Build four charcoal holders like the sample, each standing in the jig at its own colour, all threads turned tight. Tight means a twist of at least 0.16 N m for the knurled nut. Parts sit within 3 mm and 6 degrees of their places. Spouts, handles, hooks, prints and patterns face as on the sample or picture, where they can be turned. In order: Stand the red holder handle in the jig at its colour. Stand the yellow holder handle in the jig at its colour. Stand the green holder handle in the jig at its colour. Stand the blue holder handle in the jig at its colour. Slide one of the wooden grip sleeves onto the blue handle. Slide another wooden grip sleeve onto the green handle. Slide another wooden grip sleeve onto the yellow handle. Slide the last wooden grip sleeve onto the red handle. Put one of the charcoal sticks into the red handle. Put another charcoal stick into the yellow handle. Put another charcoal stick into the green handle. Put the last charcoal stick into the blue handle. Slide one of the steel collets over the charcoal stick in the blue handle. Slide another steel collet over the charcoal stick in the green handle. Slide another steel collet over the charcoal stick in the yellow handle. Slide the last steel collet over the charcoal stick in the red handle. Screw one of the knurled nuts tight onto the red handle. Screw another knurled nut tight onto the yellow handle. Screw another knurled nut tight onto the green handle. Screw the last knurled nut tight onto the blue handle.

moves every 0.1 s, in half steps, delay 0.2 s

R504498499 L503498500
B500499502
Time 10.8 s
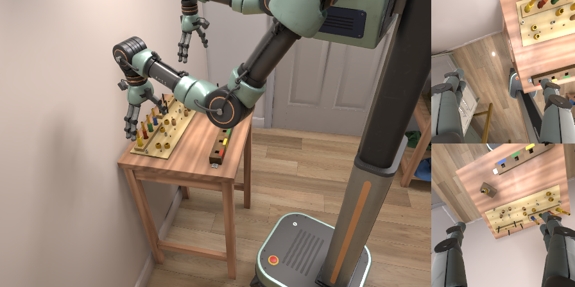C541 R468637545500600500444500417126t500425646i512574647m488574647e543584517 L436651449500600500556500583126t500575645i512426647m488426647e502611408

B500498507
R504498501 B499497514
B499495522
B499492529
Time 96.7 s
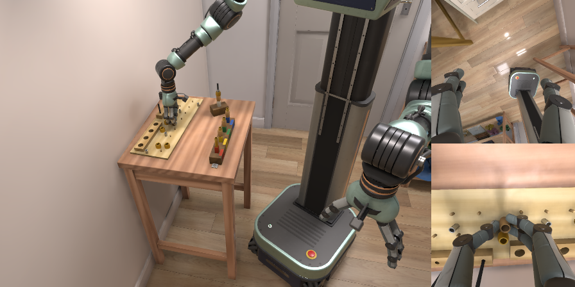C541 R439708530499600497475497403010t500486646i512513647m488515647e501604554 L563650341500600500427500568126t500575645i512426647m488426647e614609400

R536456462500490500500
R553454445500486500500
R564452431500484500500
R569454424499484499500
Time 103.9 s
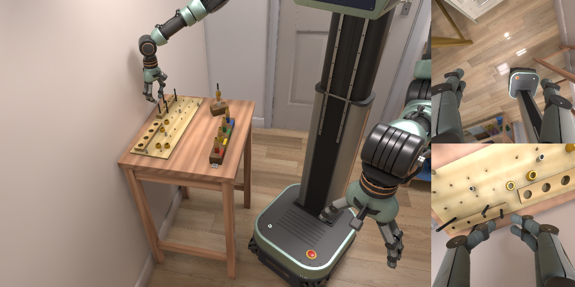C541 R420690547498600495445495417024t500479645i512520646m488520647e490592561 L563650341500600500427500568126t500575645i512426647m488426647e614609400

hold
hold
hold
hold
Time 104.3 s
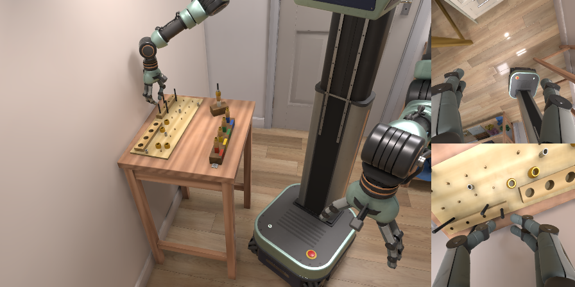C541 R420691547497600496444495417024t500479645i512520646m488520647e490593560 L563650341500600500427500568126t500575645i512426647m488426647e614609400

hold
R506496500
hold
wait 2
R503512500t500505500i500496500m500495500
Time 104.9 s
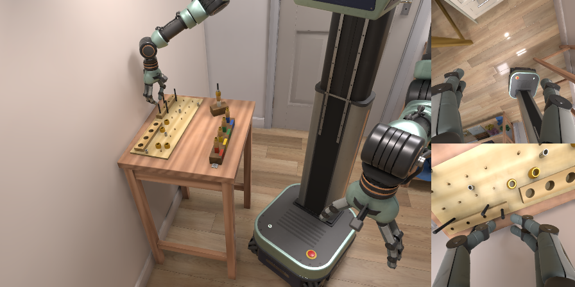C541 R420691547497600496444495417024t500479645i512520646m488520647e490593560 L563650341500600500427500568126t500575645i512426647m488426647e614609400

R504528499
R504530499i500496500
R501522499t500502499m500497499
R503510500t500504499i500497500m500496499
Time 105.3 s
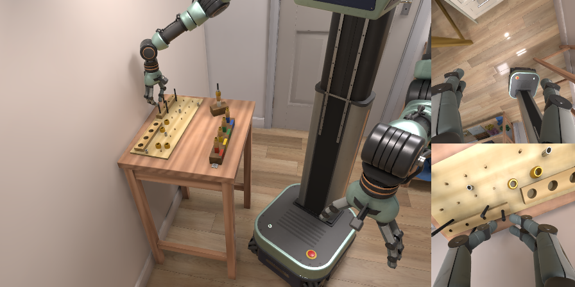C541 R420695547497600496444495417018t500482645i512518646m488517647e490595557 L563650341500600500427500568126t500575645i512426647m488426647e614609400

Rt500501500i500499500m500499500
Rt500503499i500498499m500497499
R503498500t500498501i500500501m500501500
R503498500i500500501
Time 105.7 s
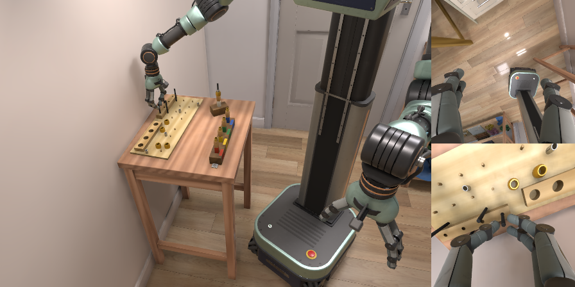C541 R420698547497600496444495417011t500486645i512515646m488513646e489596554 L563650341500600500427500568126t500575645i512426647m488426647e614609400

Rt500502501i500497501m500497501
Rt500504501i500494500
Rt500505500i500494499m500496500
Rt500505500i500494500m500494500
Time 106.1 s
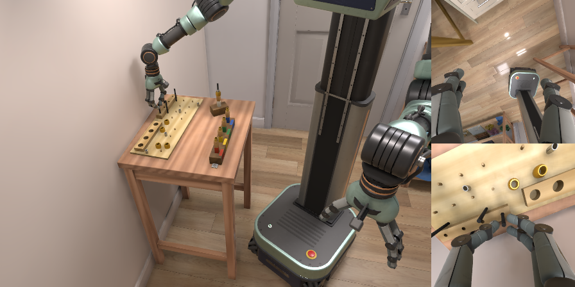C541 R420698547497600496444495417010t500486645i512513647m488512647e489596554 L563650341500600500427500568126t500575645i512426647m488426647e614609400

Rt500506500i500494500
Rt500501500i500499500m500495500
Rt500501498i500498498m500500499
Rt500501498
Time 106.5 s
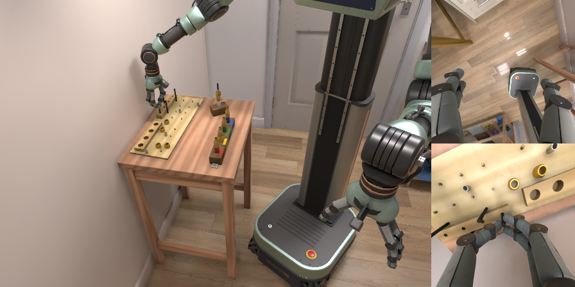C541 R420698547497600496444495417000t500491646i512508648m488507647e489596554 L563650341500600500427500568126t500575645i512426647m488426647e614609400

Ri500498499
hold
hold
R503484500
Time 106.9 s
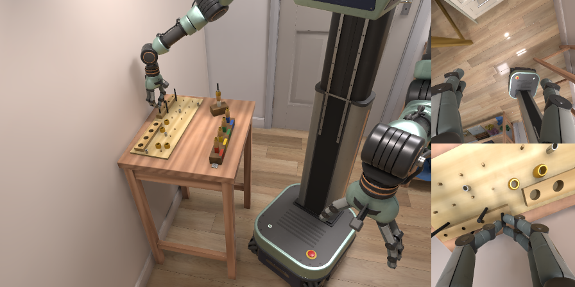C541 R420698547497600496444495417000t500490645i512508646m488507646e489596554 L563650341500600500427500568126t500575645i512426647m488426647e614609400

R501468501
R501448501
R506436497
R521442482500494500500
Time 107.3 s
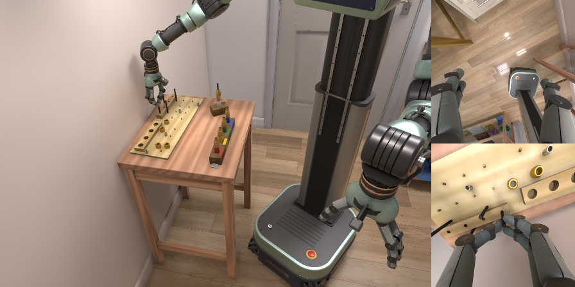C541 R420694547497600496444495417000t500491645i512508647m488507646e490595557 L563650341500600500427500568126t500575645i512426647m488426647e614609400

R540456461499488499500
R556464440499482499500
R566466427500478500500
R571468422500476500500
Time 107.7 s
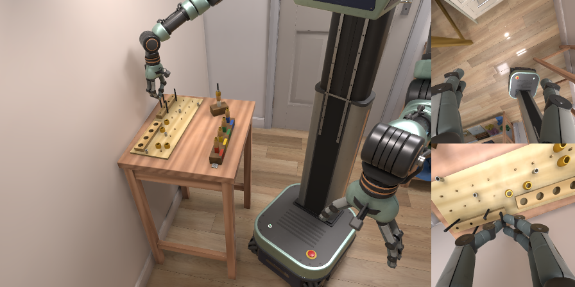C541 R426683541498600496449495414000t500491645i512508647m488507646e492587569 L563650341500600500427500568126t500575645i512426647m488426647e614609400

R573470423499476499500
R571472424499476499500
R570474426500476500500
R571474422500476500500
